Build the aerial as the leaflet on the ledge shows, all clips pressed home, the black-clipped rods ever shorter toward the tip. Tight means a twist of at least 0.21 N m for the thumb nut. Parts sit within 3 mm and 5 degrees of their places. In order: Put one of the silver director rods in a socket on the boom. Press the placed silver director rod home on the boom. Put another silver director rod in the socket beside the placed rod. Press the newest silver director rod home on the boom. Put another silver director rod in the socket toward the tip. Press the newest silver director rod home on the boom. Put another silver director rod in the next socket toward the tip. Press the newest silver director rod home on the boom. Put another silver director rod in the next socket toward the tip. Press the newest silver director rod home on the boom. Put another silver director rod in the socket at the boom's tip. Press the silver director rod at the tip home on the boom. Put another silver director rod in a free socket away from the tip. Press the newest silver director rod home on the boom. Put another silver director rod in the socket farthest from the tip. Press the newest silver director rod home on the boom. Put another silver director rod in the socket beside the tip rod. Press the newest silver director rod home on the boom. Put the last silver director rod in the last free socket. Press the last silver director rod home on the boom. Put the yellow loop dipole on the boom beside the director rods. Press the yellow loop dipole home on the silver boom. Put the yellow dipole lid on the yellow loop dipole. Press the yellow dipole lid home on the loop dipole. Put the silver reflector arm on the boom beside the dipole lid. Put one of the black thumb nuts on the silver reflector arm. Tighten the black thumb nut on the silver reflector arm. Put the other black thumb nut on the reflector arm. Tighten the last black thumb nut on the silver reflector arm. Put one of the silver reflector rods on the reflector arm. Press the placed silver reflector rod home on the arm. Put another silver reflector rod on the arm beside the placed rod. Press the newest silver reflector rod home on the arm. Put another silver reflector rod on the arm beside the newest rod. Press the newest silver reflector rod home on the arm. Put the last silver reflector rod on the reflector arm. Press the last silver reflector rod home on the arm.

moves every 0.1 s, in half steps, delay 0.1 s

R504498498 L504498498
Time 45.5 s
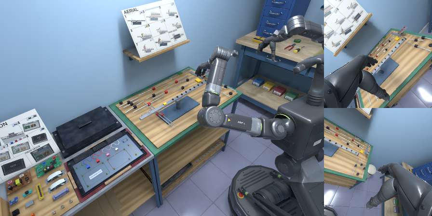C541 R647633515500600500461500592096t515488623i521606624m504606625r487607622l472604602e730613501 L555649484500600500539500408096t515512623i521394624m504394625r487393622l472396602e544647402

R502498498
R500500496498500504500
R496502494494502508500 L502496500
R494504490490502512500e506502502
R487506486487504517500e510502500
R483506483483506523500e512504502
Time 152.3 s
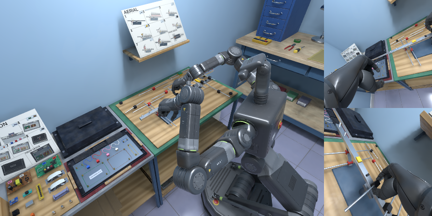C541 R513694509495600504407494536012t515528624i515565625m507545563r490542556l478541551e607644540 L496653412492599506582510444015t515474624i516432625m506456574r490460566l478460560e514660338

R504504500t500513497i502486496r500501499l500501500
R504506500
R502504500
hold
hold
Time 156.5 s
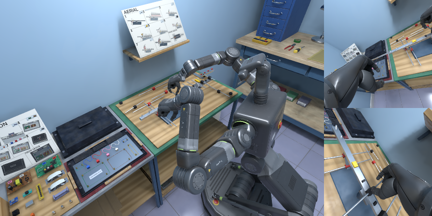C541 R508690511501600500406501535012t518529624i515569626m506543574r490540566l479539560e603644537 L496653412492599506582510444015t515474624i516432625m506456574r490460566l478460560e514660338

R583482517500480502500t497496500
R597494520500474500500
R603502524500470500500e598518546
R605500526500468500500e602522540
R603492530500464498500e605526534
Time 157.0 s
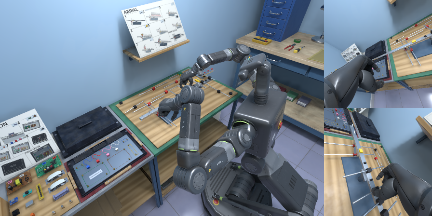C541 R531687516500600500401500515016t515525624i515569626m506543574r490540566l479539560e623645548 L496653412492599506582510444015t515474624i516432625m506456574r490460566l478460560e514660338

R599482532498462498500
R591480537498462498500
R590480541500462500500
R594486542500462500500
R598496544500464498500e584532499
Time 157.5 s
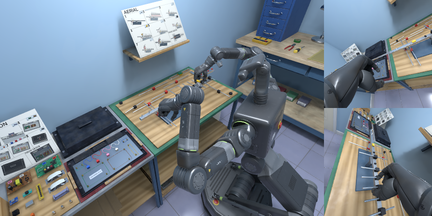C541 R555683526499600500402499481016t515525624i515569626m506543574r490540566l479539560e649653555 L496653412492599507582510443015t515474624i516432625m506456574r490460566l478460560e514661338

R600504544500466498500e586532495
R602512542498468498500e584536489
R602520542498470498500e583538485
R602526542500472498500e579536479
R598532542500474498500e573532475
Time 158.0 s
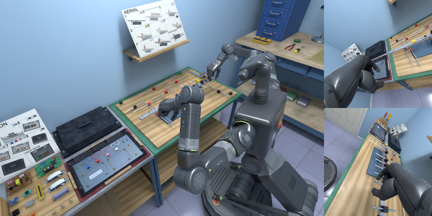C541 R582686537500600500412500453016t515525624i515569626m506543574r490540566l479539560e672663553 L496653412492599506582510444015t515474624i516432625m506456574r490460566l478460560e514661338

R594538542500474498500
R588546543500476500500
R576556545500480500500
R550568544500486498500
R520574541
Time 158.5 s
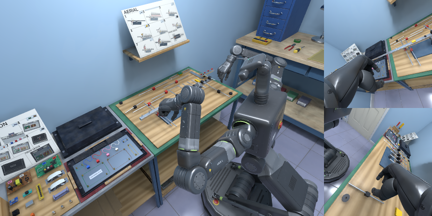C541 R604698549499600500423499436016t515525624i515569626m506543574r490540566l479539560e690671546 L497653412492599506582510443015t515474624i516432625m506456574r490460566l478460560e514661338

R493570530
R477560521500504500500
R472548513502506500500
R478536507
R488526502500502500500
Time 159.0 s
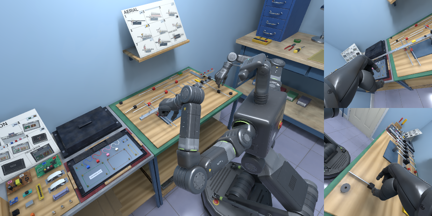C541 R601714556500600500422500437016t515525624i515569626m506543574r490540566l479539560e689673546 L497653412492599506582510444015t515474624i516432625m506456574r490460566l478460560e514661338

R494516500500502500500
R498506500
hold
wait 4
R498498498
hold
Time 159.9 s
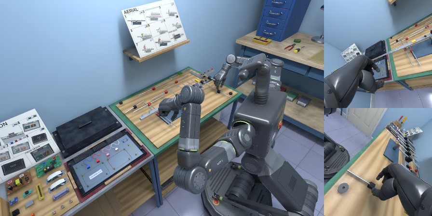C541 R600717556501600500422500438016t515525624i515569626m506543574r490540566l479539560e688673547 L497653412492599506582510444015t515474624i516432625m506456574r490460566l478460560e514661338

hold
hold
R500510500
R500520500500502502500
R500526498
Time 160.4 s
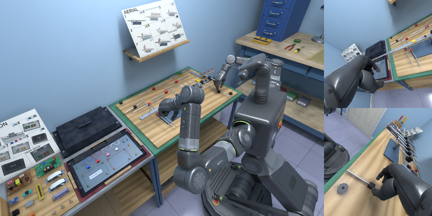C541 R599719556500600500422500438016t515525624i515569626m506543574r490540566l479539560e687674547 L497653412492599506582510444015t515474624i516432625m506456574r490460566l478460560e514661338

R500526498
R500522498
R500518500t500503500i500496500
R500514500t499505500i500493500
R500512500i500493500
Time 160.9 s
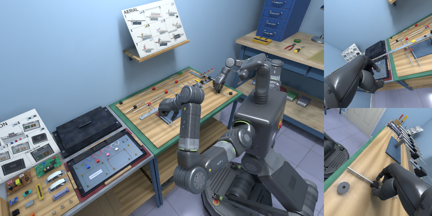C541 R599725556500600500421500438013t515527624i515567626m506543574r490540566l479539560e688675547 L497653412492599506582510444015t515474624i516432625m506456574r490460566l478460560e514661338

Rt500504500i501493500
Rt500504500i501493500
Rt500501500i500498499
Rt501504499i501494498m500500499r500500499l500500499
R502500500t501510497i502490496m500500497r500500497l500500498
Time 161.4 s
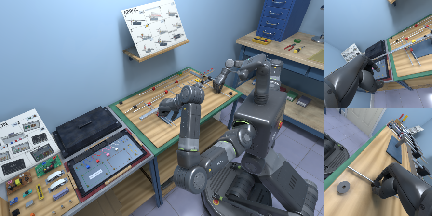C541 R599726556500600500421500438007t515530625i515560626m506544574r490540566l479539560e688675547 L497653412492599506582510444015t515474624i516432625m506456574r490460566l478460560e514661338

Rt501514496i502487496l501500497
Rt501513496m500500497r500500497
Ri502487496m500500497r500500497l501500497
R500496500m500500497r500500497
R500492500i502486495m500500497r500500497l500500498
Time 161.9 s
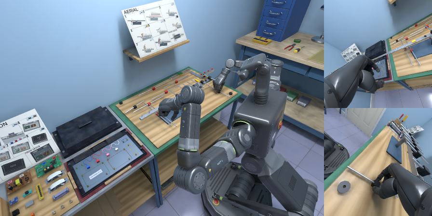C541 R599726556500600500421500438005t515531624i516559626m506544570r490540562l480539556e688675547 L497653412492599506582510444015t515474624i516432625m506456574r490460566l478460560e514661338

R502482498m500500497r500500497l500500498
R504472498
R510462496m500500497r500501498l500501498
R516452495500498500500
R522442493t502513496m500500497
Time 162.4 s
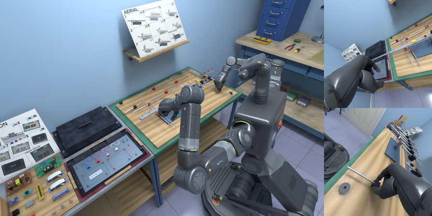C541 R601720555500600500421500438005t515531624i516559626m507544565r491540558l479540553e689674546 L497653412492599506582510444015t515474624i516432625m506456574r490460566l478460560e514661338

R526432491500498500500m500501498r499501499l500501499
R532422487500496500500
R537412483
R537406479500494498500i502487496r500501499l500501499
R535400475500492498500
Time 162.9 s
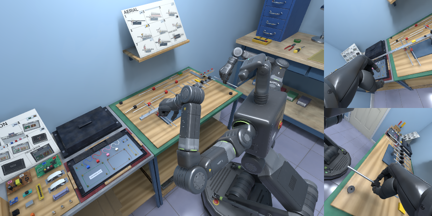C541 R609700552499600500423500436006t515531624i516559626m507545563r490541557l478541552e693673543 L497653412492599506582510444015t515474624i516432625m506456574r490460566l478460560e514661338

R525394467498492500500
R510396460498490500500e476478513
R482406451500488498500e459466524 Le504496496
R450424444500486498500e439460530 Le504498498
R424448443500488500500e425462535
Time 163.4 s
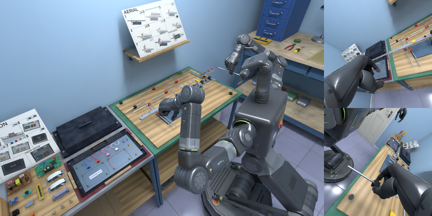C541 R610674542500600501430500429006t515531624i516559626m507545563r490542556l478542551e689668546 L497653412492599506582511443015t515474624i516432625m506456574r490460566l478460560e514660337

R408466445500490500500e417462531
R400480448500490500500e413462527
R396492450498492500500e409468523
R396498452e407472518
R396504454e410472509 Le496504502
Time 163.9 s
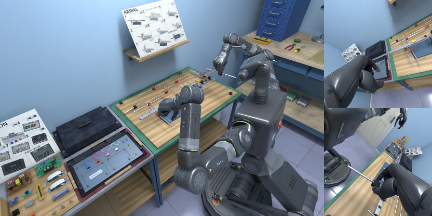C541 R585668528500600500436500423006t515531624i516559626m507545563r490542556l478542551e667658553 L496653412492599506582510443015t515474624i516432625m506456574r490460566l478460560e514660337

R396508456502504502500
R396510456502508502500
R394514456500512502500
R396520460500518502500e416480489
R397524464500520502500e419482485
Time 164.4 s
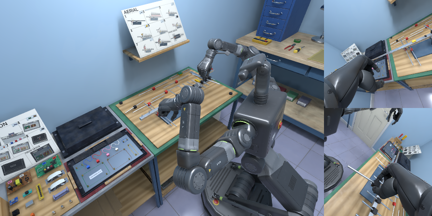C541 R557671516501600500432501427006t515531624i516559626m507545563r490542556l478542551e643652554 L496653412492599506582510444015t515474624i516432625m506456574r490460566l478460560e514660338

R397526470500518504500e421484481
R395530472500514502500
R397530476500512502500
R397534478500508502500
R401534482500506502500
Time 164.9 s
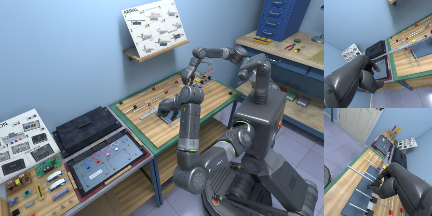C541 R526680507501600500422501437006t515531624i516559626m507545563r490542556l478542551e615649546 L496653412492599506582510444015t515474624i516432625m506456574r490460566l478460560e514660338

R411534483502504502500
R425532487502504502500e437508464
R440530490
R456526496
R470524497500502502500
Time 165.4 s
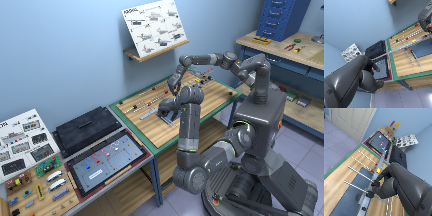C541 R508688503501600501421501439006t515531624i516559626m507545563r490542556l478542551e601651539 L496653412492599506582510444015t515474624i516432625m506456574r490460566l478460560e514660338

R484516499
R494510498
R502504500
R504502502
hold
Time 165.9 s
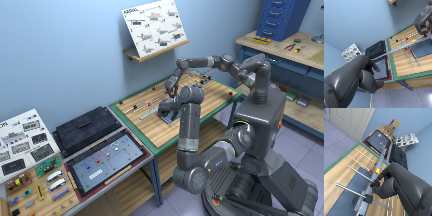C541 R505692502500600501420501440006t515531624i516559626m507545563r490542556l478542551e597654537 L496653412492599506582510444015t515474624i516432625m506456574r490460566l478460560e514660338

R502498500
hold
hold
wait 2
R506496502
hold
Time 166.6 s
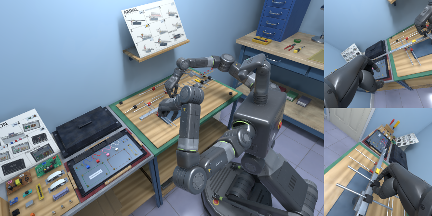C541 R504692502500600501420501440006t515531624i516559626m507545563r490542556l478542551e597654537 L496653412492599506582510444015t515474624i516432625m506456574r490460566l478460560e514660338

hold
hold
R504504502500498502500
R504508502498498504500
R504510502
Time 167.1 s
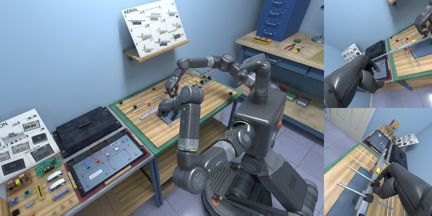C541 R505692503499600501421500439006t515531624i516559626m507545563r490542556l478542551e597655537 L496653412492599506582510444015t515474624i516432625m506456574r490460566l478460560e514660338

R502508500
R502508500500498500500
R504506500
R504506500
R504504500
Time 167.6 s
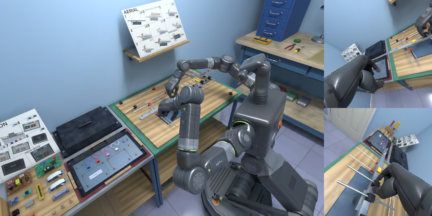C541 R505695503498600500421499438006t515532624i516559626m507545563r490542556l478542551e598657538 L496653412492599506582510444015t515474624i516432625m506456574r490460566l478460560e514660338

R504506500
hold
Rt500512497i502486495r500501500
hold
hold
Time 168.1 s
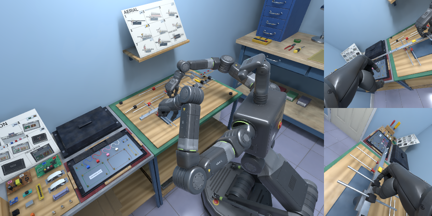C541 R505696502498600500421499438006t515532624i516559626m507545563r490543556l478542551e598657538 L496653412492599506582510444015t515474624i516432625m506456574r490460566l478460560e514660338

R504500502t501509497i502489496
Rt501503499i501496499
R504498502t500499500i500501500
R502494500t500498500
R502484500t500498500i500501500
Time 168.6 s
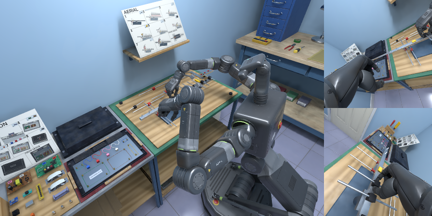C541 R505696503498600500421499438008t515531624i516562626m507545563r490543556l478542551e598658539 L496653412492599506582510444015t515474624i516432625m506456574r490460566l478460560e514660338

R502476500t500497500i500501500
R502472498t500495500i499507499m500500502r500499501l500499501
R500476496t500498500i499504499r500499502
R494484492m500497504r500498506l501498505e487486486
R490492490500500498500t500502500i500499500m500499504l501499504
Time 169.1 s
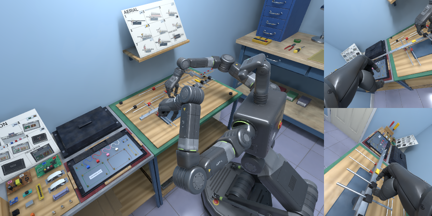C541 R504691502498600500421499438014t515526624i515566625m507545565r490542558l478541552e597655537 L496653412492599506582510444015t515474624i516432625m506456574r490460566l478460560e514660338

R488498488m500498505
R490500490r500500502l500500502
R496502494m500499503r500500502
R500504498m500500502r500500502l500500502
R502510500m500500502r500500502l500500502
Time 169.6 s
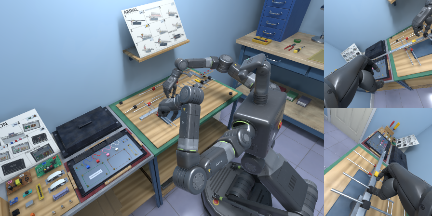C541 R501691500499600500421500438011t515528624i515566625m507542571r490540564l478539557e594654534 L496653412492599506582510444015t515474624i516432625m506456574r490460566l478460560e514660338

R502512500r500500502
R500518500m499501502l500500501
R498526498l501500501
R500530496498500498500t500501501
R502536496m500501501
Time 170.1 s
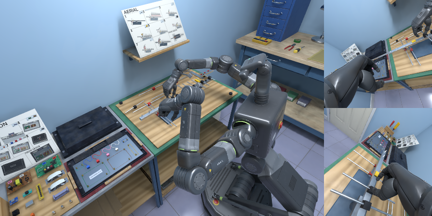C541 R501692500499600500421499438012t514527624i515566625m506543573r490540566l479539559e593655534 L497653412492599506582510443015t515474624i516432625m506456574r490460566l478460560e514660338

R502536502
R500538508t503502501
R494538508
R490538502t503501501
hold
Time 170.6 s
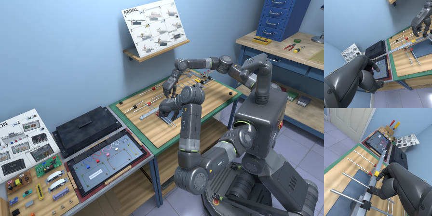C541 R501692500500600500421500439012t515527625i515566625m506543574r490540566l479539559e593656533 L497653412492599507582511443015t515474624i516432625m506456574r490460566l478460560e514660338

hold
Rt501504499
Rt501505499
R498536502
R504526502498500502500t501506500
R508512502
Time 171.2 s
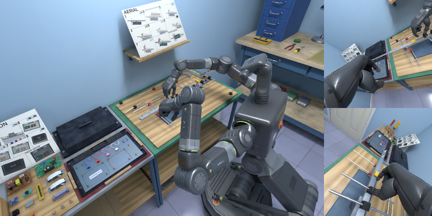C541 R501692500501600501421501438014t515526624i515566625m506543574r490540566l479539559e592656533 L497653412492599507582511444015t515474624i516432625m506456574r490460566l478460560e514661338

R508494502t501506500
R506476504t502501500i500503500e510486504
R515462519498504502500t501494500i500507500
R527462539498508502500t500491500
R542478558498512502500t499492500
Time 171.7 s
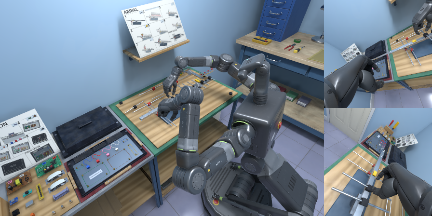C541 R503687502500600500420500440015t516527625i515570625m506543574r490540566l479539559e594653534 L496653412492599507582510444015t515474624i516432625m506456574r490460566l478460560e514660338

R551490578500516502500
R555498588500518500500e568500543
R558502592500520498500e570500539
R562504592500522498500e569498535
R563504590500522500500
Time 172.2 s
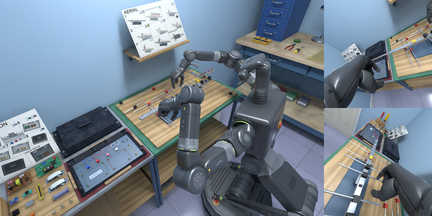C541 R516686524500600500412500453022t515521625i515573625m506543574r490540566l479539559e610652545 L496653412492599506582510443015t515474624i516432625m506456574r490460566l478460560e514660338

R563500588500524500500
R564504592500526500500
R561502590500526500500e567502519
R563502588500524500500e565502516
R563500590500524500500e562504512
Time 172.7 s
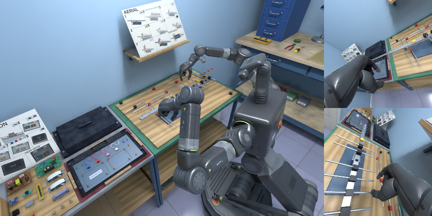C541 R532687548500600500403499475022t515521625i515573625m506543574r490540566l479539559e629654553 L496653412492599506582510444015t515474624i516432625m506456574r490460566l478460560e514660338

R565500590500522500500
R565504588500522498500
R563508590500520498500
R561506590500518500500
R563508590500518500500e540510502
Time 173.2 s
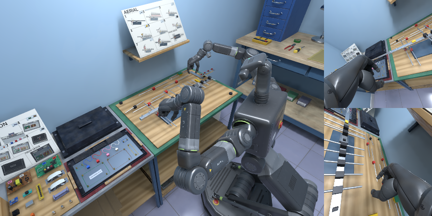C541 R548688571500600499400500494022t515521625i515573625m506543574r490540566l479539559e644656555 L496653412492599506582510444015t515474624i516432625m506456574r490460566l478460560e514660337

R565512588502518500500e538506501
R561514588502518500500
R561518588500520500500
R561526584500520500500
R559534584500522500500
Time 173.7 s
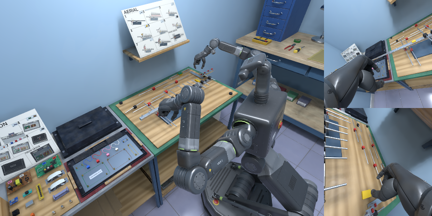C541 R564692595499600499401500511022t515521625i515573625m506543574r490540566l479539559e652660556 L496653412492599506582510444015t515474624i516432625m506456574r490460566l478460560e514660337

R557542580500524500500e512514504
R551550570502524498500e512516502
R544554558502526500500e516520501
R536556545502524500500e514520501
R527554533500520500500e510516500
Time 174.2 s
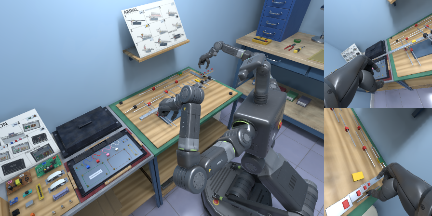C541 R577705614500600499406500533022t515521625i515573625m506543574r490540566l479539559e657665556 L496653413492599506582510444015t515474624i516432625m506456574r490460566l478460560e514661338

R517546523500516500500
R513540516502512500500
R506528508502508500500
R504518502
R502506498
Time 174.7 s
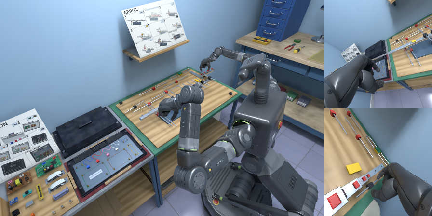C541 R581717619500600500410500543022t515521625i515573625m506543574r490540566l479539559e659669556 L496653413492599506582510444015t515474624i516432625m506456574r490460566l478460560e514660338

hold
R500498498
hold
R500500498
R500508496
R498516496
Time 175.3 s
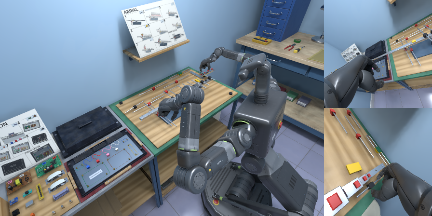C541 R581718619500600500410500543022t515521625i515573625m506543574r490540566l479539559e659669556 L496653413492599506582510444015t515474624i516432625m506456574r490460566l478460560e514660338

R498522496
R498524498
R502522498
R502516498t500504500i500497500
R502512498t500507500i500495500
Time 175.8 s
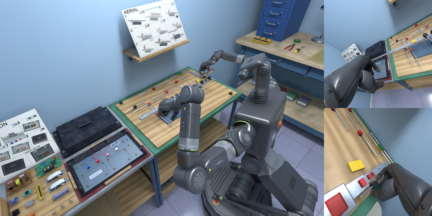C541 R580724619500600500410500543022t515521625i515573625m506543574r490540566l479539559e659671557 L496653413492599506582510444015t515474624i516432625m506456574r490460566l478460560e514660338

R500510498i500495500
Rt500506500i500495500
Rt500505500i500495500
Rt500502499i500497499
Rt501507498i501493498m500500499r500500499l500500499
